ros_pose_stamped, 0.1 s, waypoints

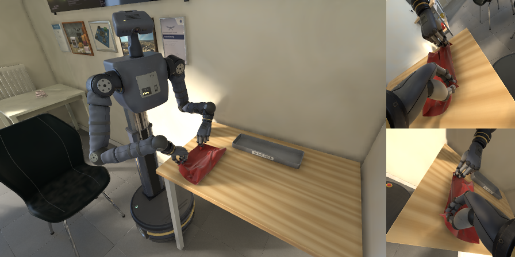R 367 -48 45, 0 1 -100, 1 100 1, 0, tips 16 44 121, 23 57 124, 6 56 123, -10 43 56, -22 42 51. L 337 160 42, 0 -1 -100, -36 93 -1, 0, tips 16 -43 121, 23 -57 124, 6 -57 123, -10 -43 56, -22 -42 51. Base. Camera 1004 -524 734, -63 58 -52, 70 71 -6
right_pose: {position: {x: 0.3674, y: -0.0479, z: 0.0445}, orientation: {x: 0.007, y: 1.000, z: 0.003, w: 0.000}}
right_gripper: {position: 0.0000}
right_thumb: {thumb_x: 0.0162, thumb_y: 0.0443, thumb_z: 0.1208}
right_index: {index_x: 0.0231, index_y: 0.0573, index_z: 0.1239}
right_middle: {middle_x: 0.0061, middle_y: 0.0556, middle_z: 0.1233}
right_ring: {ring_x: -0.0099, ring_y: 0.0433, ring_z: 0.0558}
right_little: {little_x: -0.0218, little_y: 0.0417, little_z: 0.0508}
left_pose: {position: {x: 0.3366, y: 0.1602, z: 0.0419}, orientation: {x: 0.185, y: -0.983, z: 0.003, w: 0.001}}
left_gripper: {position: 0.0000}
left_thumb: {thumb_x: 0.0163, thumb_y: -0.0435, thumb_z: 0.1214}
left_index: {index_x: 0.0232, index_y: -0.0571, index_z: 0.1242}
left_middle: {middle_x: 0.0064, middle_y: -0.0568, middle_z: 0.1234}
left_ring: {ring_x: -0.0101, ring_y: -0.0429, ring_z: 0.0559}
left_little: {little_x: -0.0219, little_y: -0.0417, little_z: 0.0509}
base: {forward: 0.0000, left: 0.0000, turn_left: 0.000}

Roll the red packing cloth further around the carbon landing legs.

right_pose: {position: {x: 0.3685, y: -0.0476, z: 0.0442}, orientation: {x: 0.007, y: 1.000, z: 0.003, w: 0.001}}
right_gripper: {position: 0.0005}
right_thumb: {thumb_x: 0.0162, thumb_y: 0.0483, thumb_z: 0.1198}
right_index: {index_x: 0.0221, index_y: 0.0534, index_z: 0.1229}
right_middle: {middle_x: 0.0061, middle_y: 0.0526, middle_z: 0.1223}
right_ring: {ring_x: -0.0103, ring_y: 0.0428, ring_z: 0.0558}
right_little: {little_x: -0.0211, little_y: 0.0406, little_z: 0.0519}
left_pose: {position: {x: 0.3365, y: 0.1600, z: 0.0412}, orientation: {x: 0.185, y: -0.983, z: 0.003, w: 0.001}}
left_gripper: {position: 0.0006}
left_thumb: {thumb_x: 0.0163, thumb_y: -0.0485, thumb_z: 0.1194}
left_index: {index_x: 0.0222, index_y: -0.0532, index_z: 0.1232}
left_middle: {middle_x: 0.0063, middle_y: -0.0531, middle_z: 0.1222}
left_ring: {ring_x: -0.0104, ring_y: -0.0425, ring_z: 0.0562}
left_little: {little_x: -0.0212, little_y: -0.0406, little_z: 0.0519}
base: {forward: 0.0000, left: 0.0000, turn_left: 0.001}
